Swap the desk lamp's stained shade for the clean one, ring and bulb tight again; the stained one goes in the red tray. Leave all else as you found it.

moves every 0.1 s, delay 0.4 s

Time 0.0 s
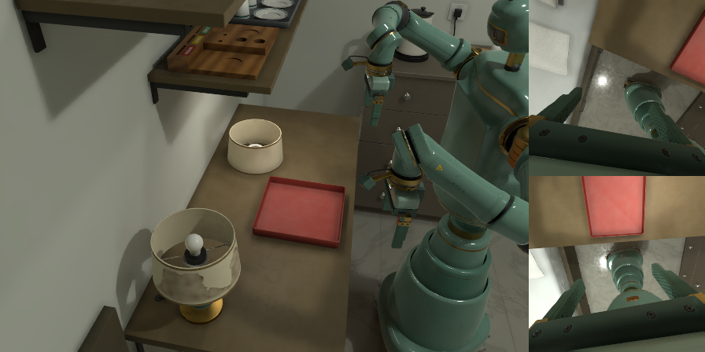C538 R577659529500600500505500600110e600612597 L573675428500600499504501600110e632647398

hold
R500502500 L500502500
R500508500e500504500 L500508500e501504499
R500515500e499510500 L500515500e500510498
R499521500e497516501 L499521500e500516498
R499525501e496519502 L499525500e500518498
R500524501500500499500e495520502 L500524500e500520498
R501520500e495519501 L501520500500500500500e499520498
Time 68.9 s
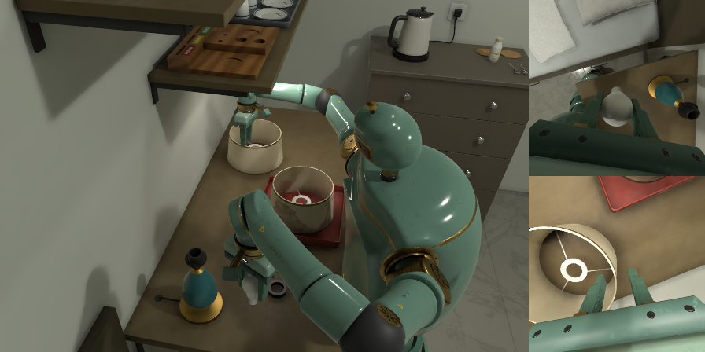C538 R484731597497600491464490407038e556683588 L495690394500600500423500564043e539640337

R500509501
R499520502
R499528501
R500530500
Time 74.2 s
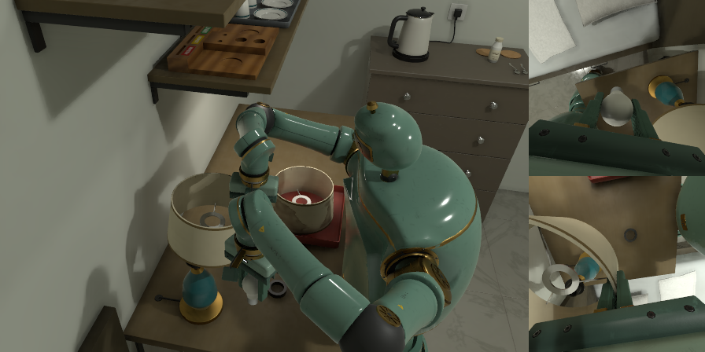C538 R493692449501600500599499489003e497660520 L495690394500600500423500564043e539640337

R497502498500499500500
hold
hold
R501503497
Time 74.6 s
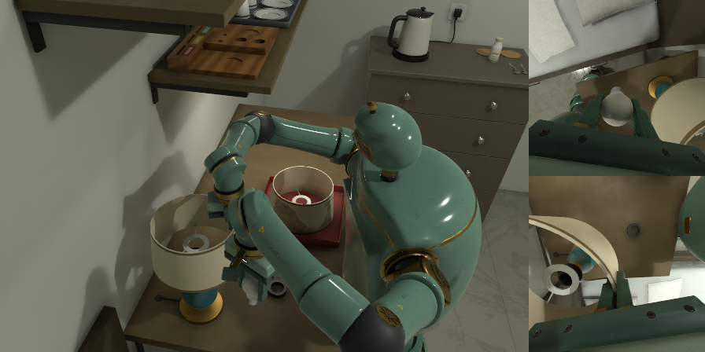C538 R484697443510600500599490503003e496661511 L495690394500600500423500564043e539640337

R502507495
R501510495
R501511498
R501511500
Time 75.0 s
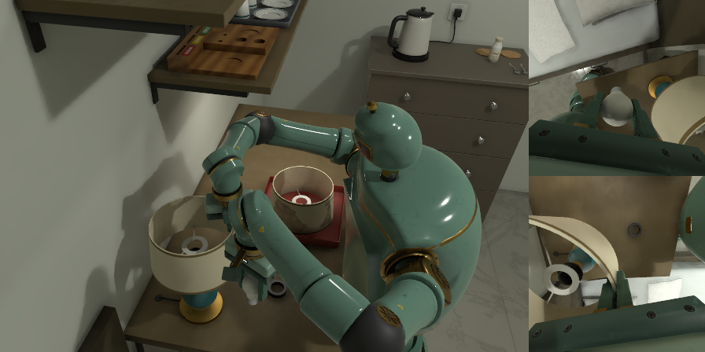C538 R483698442510600500599490503003e496661510 L495690394500600500423500564043e539640337

R501511500
R501511500
R501509500
R501505500
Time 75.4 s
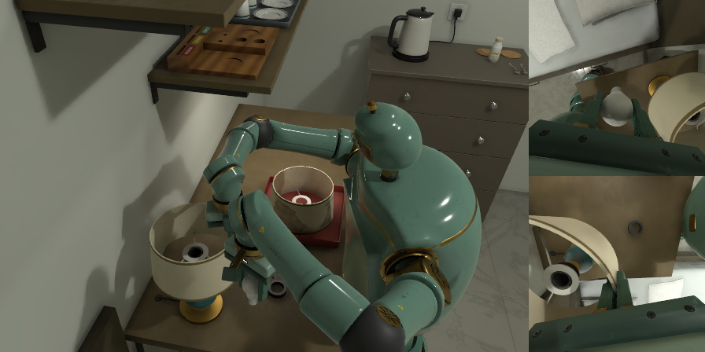C538 R484702441510600501599490504003e495664509 L495690394500600500423500564043e539640337

hold
hold
hold
R500500500499500499535
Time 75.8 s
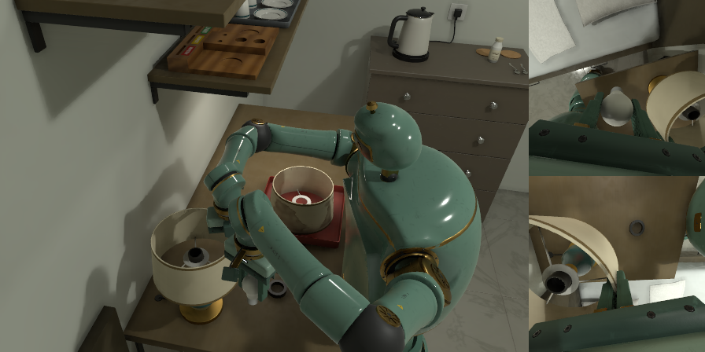C538 R484707441509600501599491503003e495667509 L495690394500600500423500564043e539640337

hold
R500500500500500500500
hold
R500491500
R499477500e503487498
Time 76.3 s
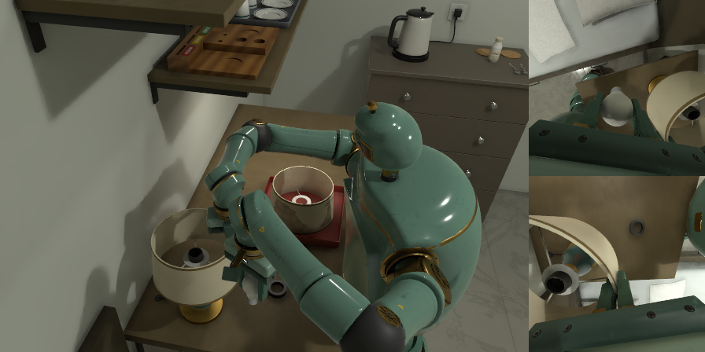C538 R484707441510600500599490503021e495667509 L495690394500600500423500564043e539640337

R499470501e504483497
R500473501500501500500
R508478505501506501500
R521480511501512502500
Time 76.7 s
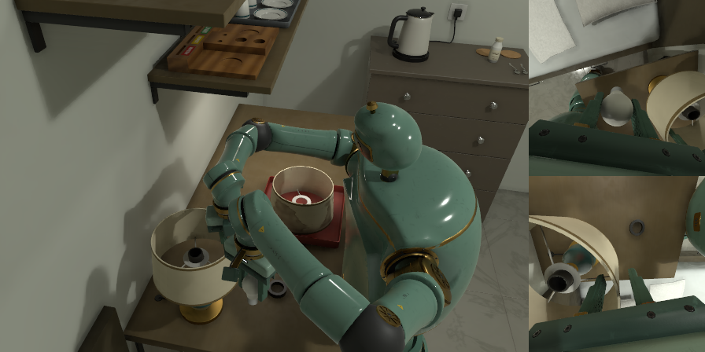C538 R483704441509600500600491503038e495666509 L495690394500600500423500564043e539640337

R529488515501514502500
R531500514501513502500
R529515511501511502536
R526531509501508501500
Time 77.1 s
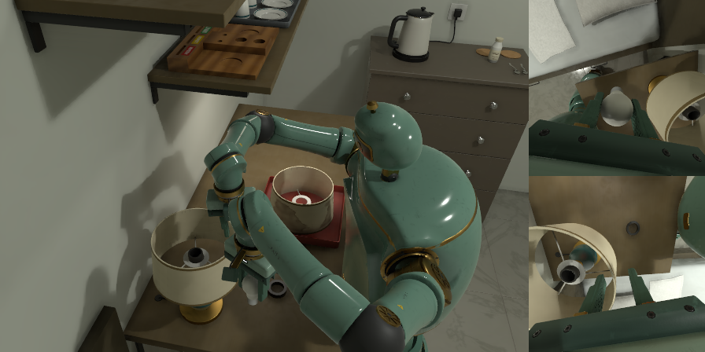C538 R486693442508600500600492497038e497659509 L495690394500600500423500564043e539640337

R522541508500506501500e494538508
R518546508500505501500e495542507
R514546507500504501500
R513547507500504501500
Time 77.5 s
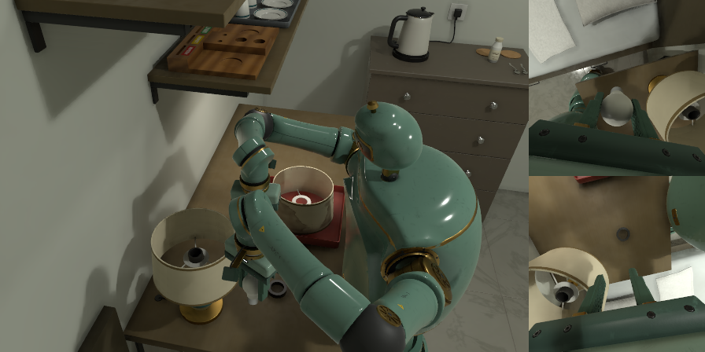C538 R498696448504600500598496479056e496662516 L495690394500600500423500564043e539640337

R511547506500504501500
R510548506500504501500
R510548506500504501500
R509547506500504501500e508534508
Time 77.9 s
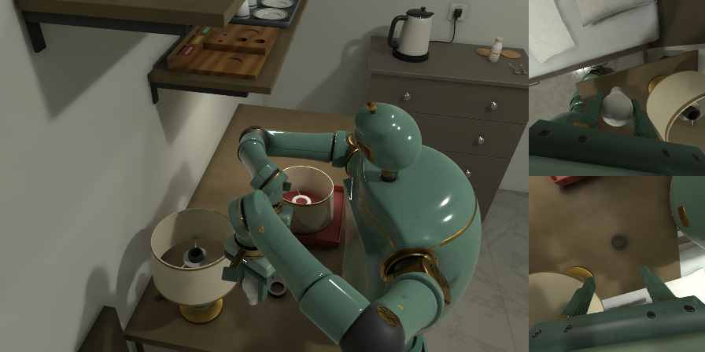C538 R505717451503600500596497471074e494679520 L495690394500600500423500564043e539640337

R507541505500503501500e508530507
R505529504e507521506
R503518502500501501500e504512504
R502507501
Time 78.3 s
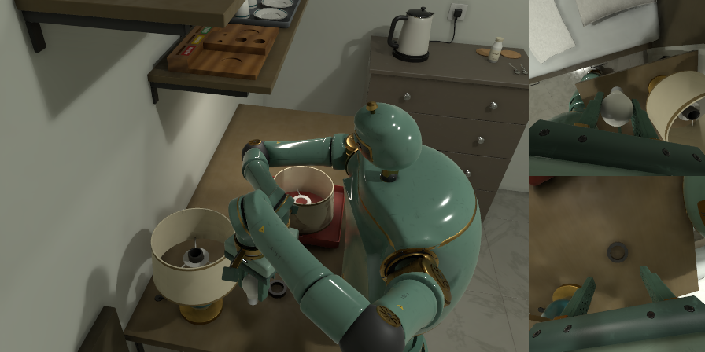C538 R509738454501600500594499465074e495694523 L495690394500600500423500564043e539640337

hold
hold
hold
hold
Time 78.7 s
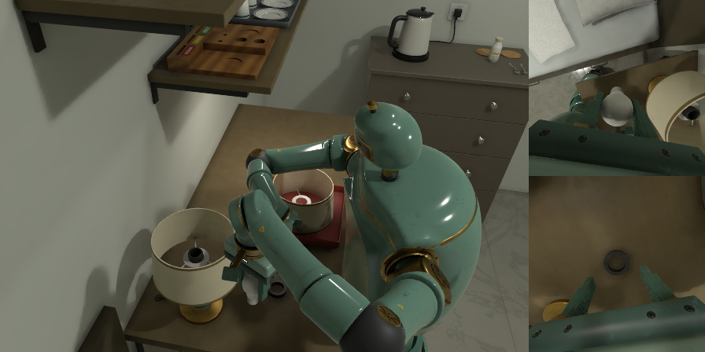C538 R511750455500600500593500463074e498703526 L495690394500600500423500564043e539640337

R500511500e501502502
R500523501e502505503
R501530501e504511504
R501532500e505512502
R501526500e503506501
R501517500e501504501
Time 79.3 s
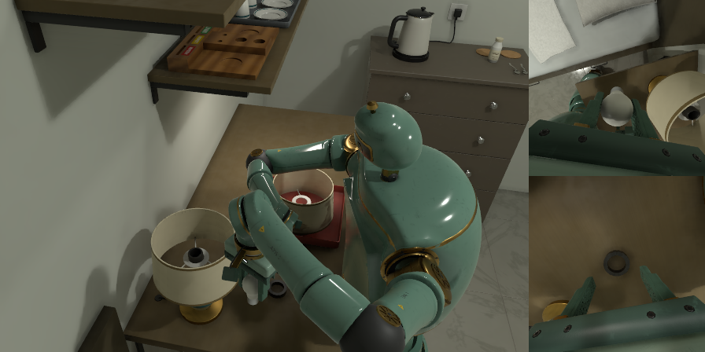C538 R511752455500600500593500463074e499704526 L495690394500600500423500564043e539640337

R500508500e501503501
R500502500e500501501
hold
R501499500500500500466
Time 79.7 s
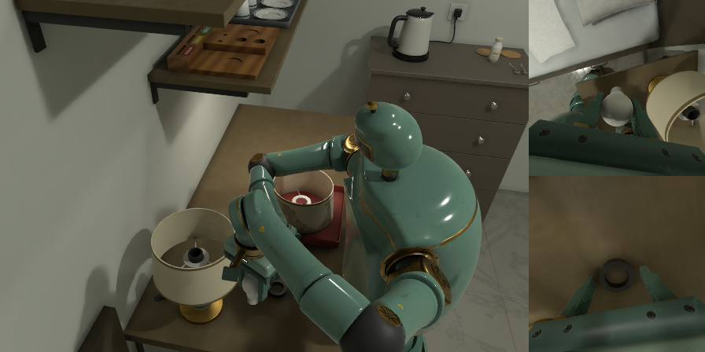C538 R511765455500600500593500463074e500708526 L495690394500600500423500564043e539640337

hold
hold
R500500500
hold
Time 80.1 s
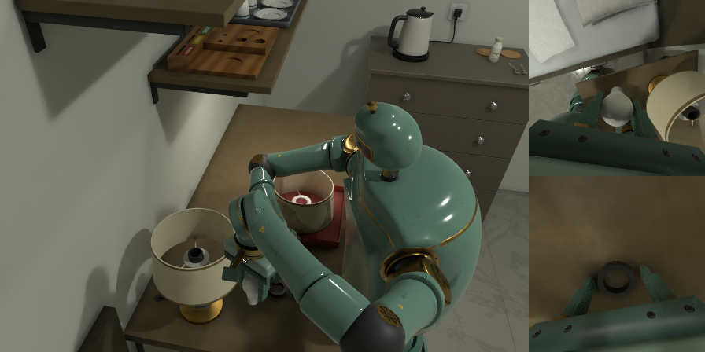C538 R511767455500600500593500463074e500709526 L495690394500600500423500564043e539640337

hold
R500488501
R500474501500501500500
R500461499500503500500
R499452499500505500500
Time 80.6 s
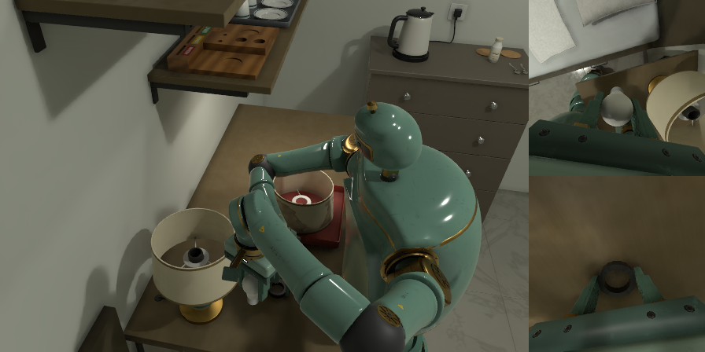C538 R511767455500600500593500463055e500709526 L495690394500600500423500564043e539640337

R498448498500506499500
R497448497501506499500
R495447495501507500500
R494447493500508500500e495471490
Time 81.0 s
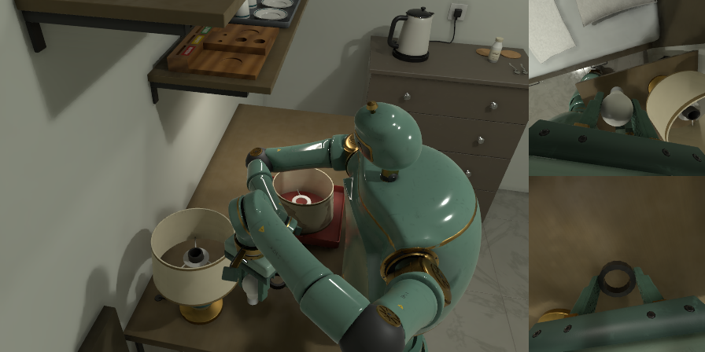C538 R511754455499600500592500460055e498703526 L495690394500600500423500564043e539640337

R491448492500509500500
R489450490501510500500
R486450488501511500500
R483451487500512500500
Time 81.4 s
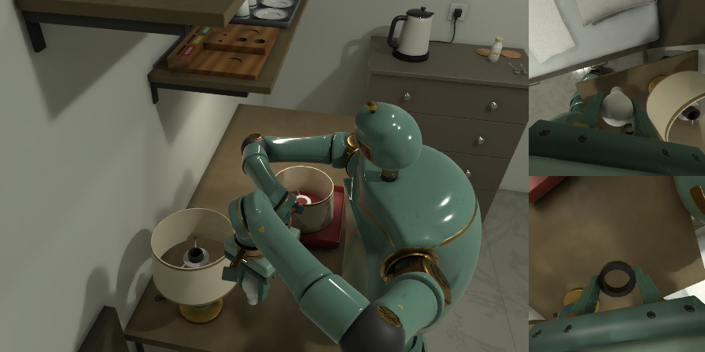C538 R509731454499600500587500450055e495689524 L495690394500600500423500564043e539640337

R479453487500513500500
R474457488500513500500
R467467489500512500500
R459478490500511501500e504484485
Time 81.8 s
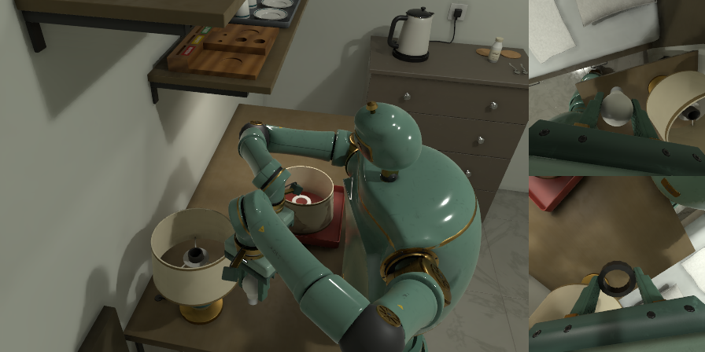C538 R504708449500600500578500437055e494674519 L495690394500600500423500564043e539640338

R452491492500508501500
R448500494500504501500
R447504497499500502500
R449504499499496502500
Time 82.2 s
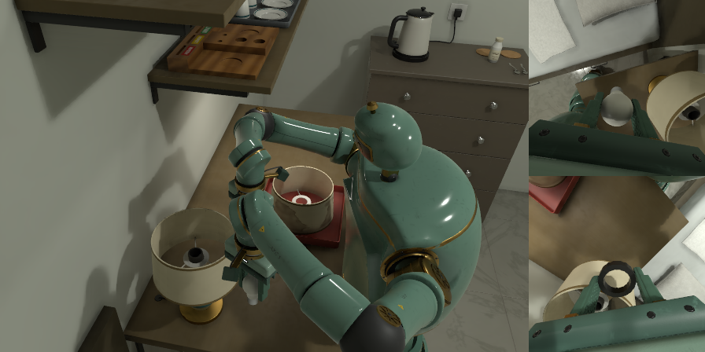C538 R491692444501600500565500424055e496660513 L495690394500600500423500564043e539640338

R459502500500495501500
R471501500500496501500
R485501501500497502500
R495501501
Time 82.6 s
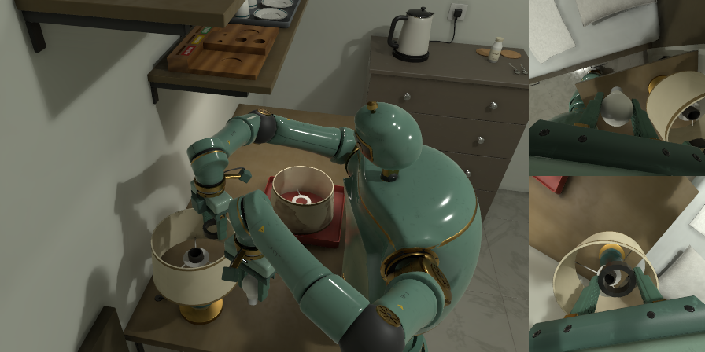C538 R468691441501600500561499421055e498657505 L495690394500600500423500564043e539640337

hold
hold
R501502500500488500500
R501504500500474500500
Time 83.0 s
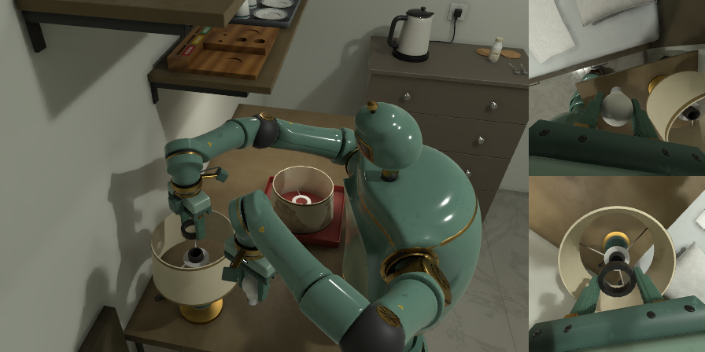C538 R457691441500600500565500424055e499655498 L495690394500600500423500564043e539640337

R500505501500463500500
R500507500500456500500
R501508500500453500500
R501508500500452500500e498504502
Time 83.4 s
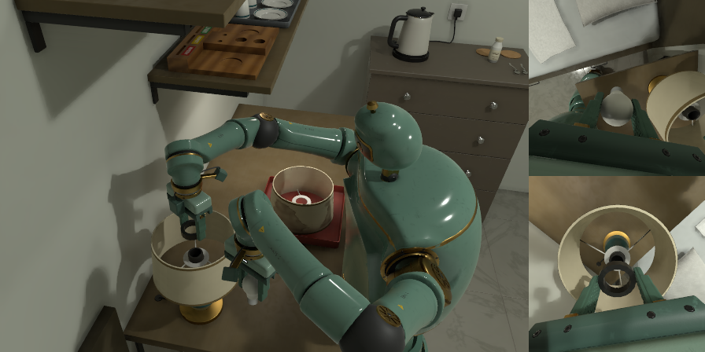C538 R457692441500600500575500434055e499655498 L495690394500600500423500564043e539640337

R500508500500451500500
R500509500500451499500
R501510500500452499500
R501511500499452500500
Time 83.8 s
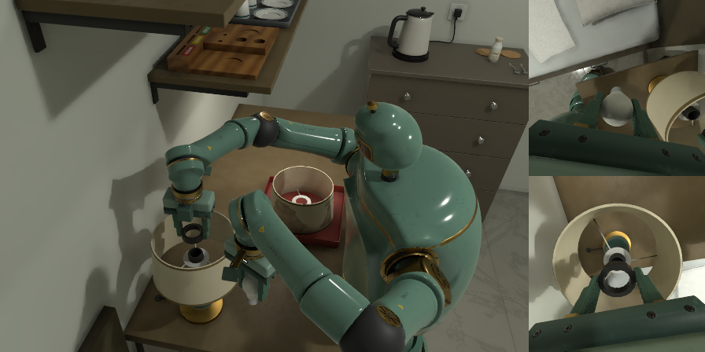C538 R457695441500600500600500495055e499655499 L495690394500600500423500564043e539640337

R500512501499452500500
R500514501500455500500
R501516500500465500500
R501517500500477500500
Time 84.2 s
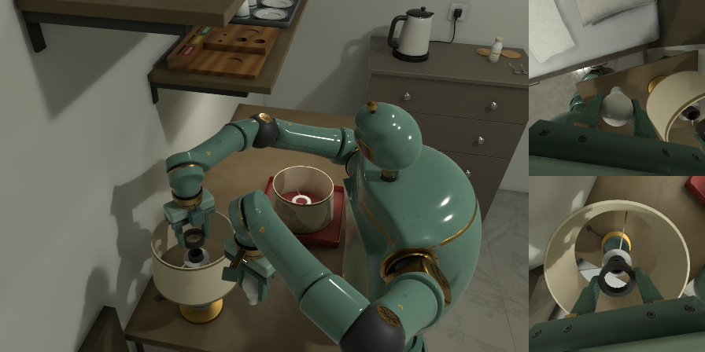C538 R457700441500600500577500564055e498656499 L495690394500600500423500564043e539640337

R501515500500488500500
R500511500
R501509500
R501508500
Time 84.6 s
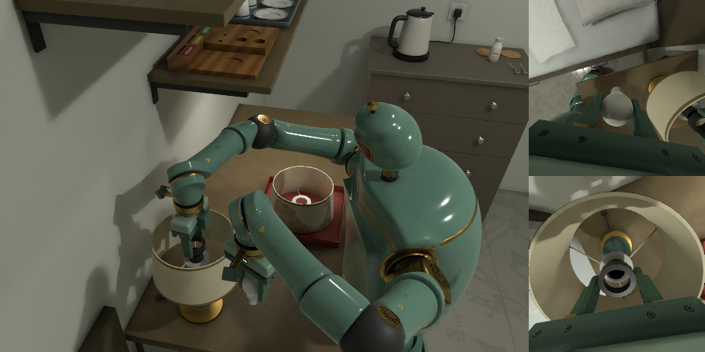C538 R457707441500600500527500596055e497658501 L495690394500600500423500564043e539640337

R501505501
hold
hold
R501501501500511500500e498506500
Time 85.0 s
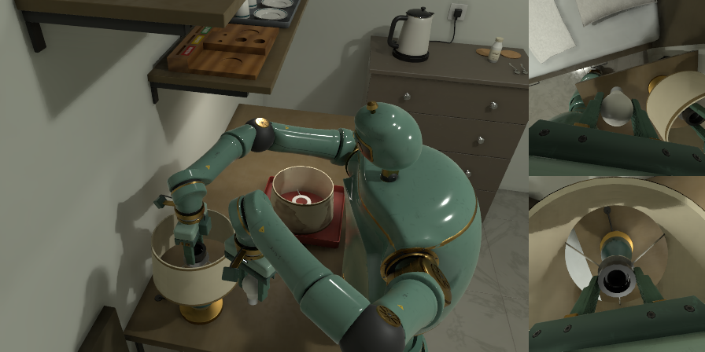C538 R457712441500600500521500598055e497661502 L495690394500600500423500564043e539640337

R501502501500525500500
R501502501500538500500
R501502501500548500500
R501502501500553500500
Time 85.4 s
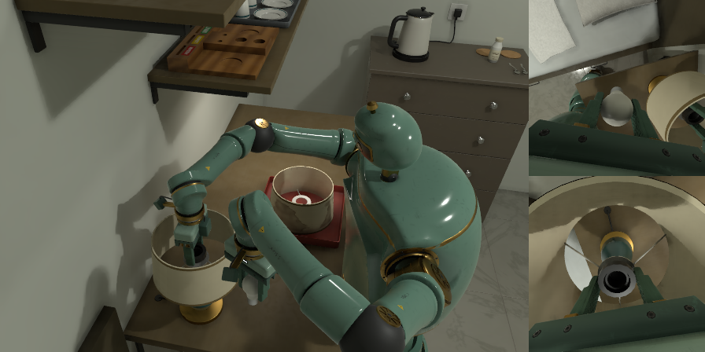C538 R457712441500600500523500597055e496662502 L495690394500600500423500564043e539640337

R501502501500554500500
R501502501500554500500
R501501501500554500500e497509499
R500501500500554500500
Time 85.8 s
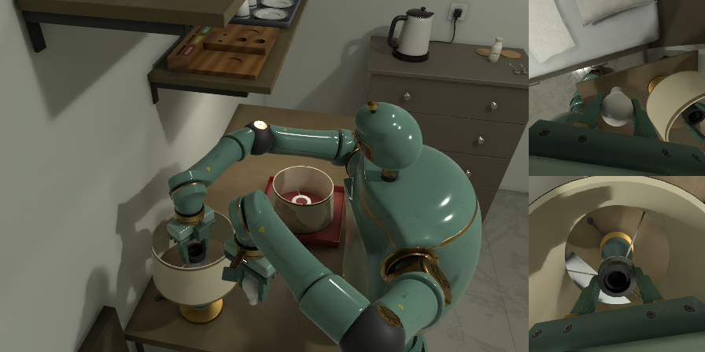C538 R457712441500600500575500567055e496664502 L495690394500600500423500564043e539640337

R500501500500554500500
R500501500500554500500
R500501501500554500500
R500501501500554500500
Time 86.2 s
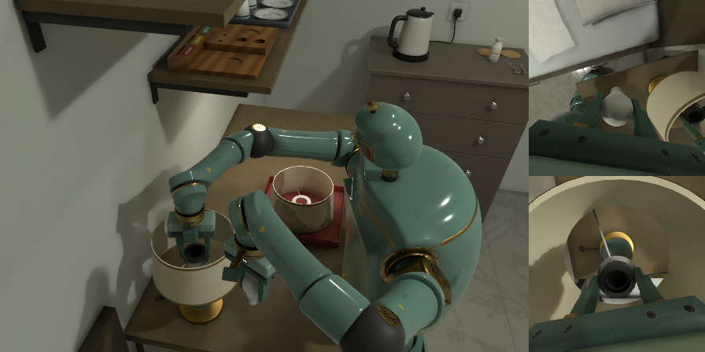C538 R457713441500600500600500492055e495667502 L495690394500600500423500564043e539640337

R500501501501553500500e499511498
R499501501500554500500
R499501501500554500500
R499501501501554500500
